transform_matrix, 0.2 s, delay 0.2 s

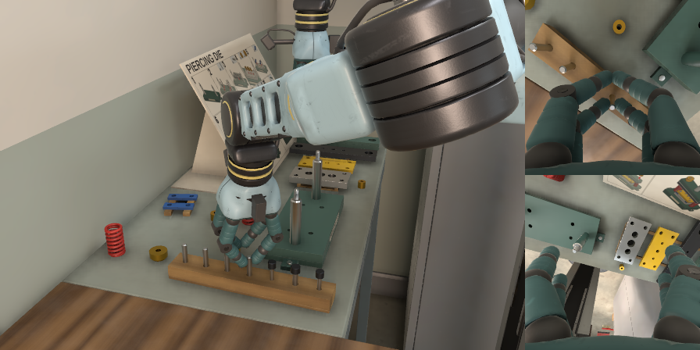R 361 -67 1016, 0 0 -100, 32 -95 0, 112, tips 19 -66 131, 19 66 131, -19 66 131, -19 -66 131. L 382 254 877, 12 -16 -98, -79 -61 0, 0, tips 19 6 131, 19 -7 131, -19 -10 131, -19 10 131. Base. Camera 166 850 1273, 28 -87 -40, -95 -30 -1
right matrix: 0.947 0.321 0.000 0.361 0.321 -0.947 -0.001 -0.067 -0.001 0.000 -1.000 1.016; gripper: 0.112; thumb: 0.019 -0.066 0.131; index: 0.019 0.066 0.131; middle: -0.019 0.066 0.131; ring: -0.019 -0.066 0.131
left matrix: 0.599 -0.791 0.124 0.382 -0.774 -0.612 -0.163 0.254 0.205 0.002 -0.979 0.877; gripper: 0.000; thumb: 0.019 0.006 0.131; index: 0.019 -0.007 0.131; middle: -0.019 -0.010 0.131; ring: -0.019 0.010 0.131
base: 0.000 0.000 0.000

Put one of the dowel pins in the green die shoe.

right matrix: 0.947 0.321 0.000 0.361 0.321 -0.947 0.000 -0.067 0.000 0.000 -1.000 1.017
left matrix: 0.611 -0.780 0.135 0.388 -0.763 -0.626 -0.161 0.239 0.210 -0.005 -0.978 0.925; thumb: 0.019 0.005 0.129; index: 0.019 -0.004 0.129; middle: -0.019 -0.004 0.128; ring: -0.019 0.004 0.128
